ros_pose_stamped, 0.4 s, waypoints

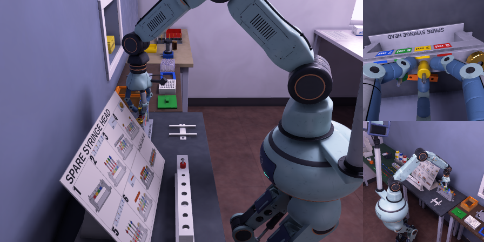R 492 -204 922, -1 1 -100, 63 78 0, 23, tips 0 -20 147, 17 9 146, -17 10 147. Base. Camera 401 823 1452, -5 -87 -49, -100 5 1
pose: {position: {x: 0.4920, y: -0.2041, z: 0.9218}, orientation: {x: -0.335, y: -0.942, z: -0.003, w: 0.006}}
gripper: {position: 0.0227}
thumb: {thumb_x: 0.0000, thumb_y: -0.0195, thumb_z: 0.1466}
index: {index_x: 0.0166, index_y: 0.0094, index_z: 0.1461}
middle: {middle_x: -0.0168, middle_y: 0.0099, middle_z: 0.1467}
base: {forward: 0.0000, left: 0.0000, turn_left: 0.000}

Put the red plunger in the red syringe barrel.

pose: {position: {x: 0.4921, y: -0.2041, z: 0.9415}, orientation: {x: -0.335, y: -0.942, z: -0.001, w: 0.002}}
gripper: {position: 0.0273}
thumb: {thumb_x: 0.0000, thumb_y: -0.0219, thumb_z: 0.1460}
index: {index_x: 0.0185, index_y: 0.0113, index_z: 0.1461}
middle: {middle_x: -0.0185, middle_y: 0.0108, middle_z: 0.1461}
base: {forward: 0.0002, left: 0.0001, turn_left: 0.000}
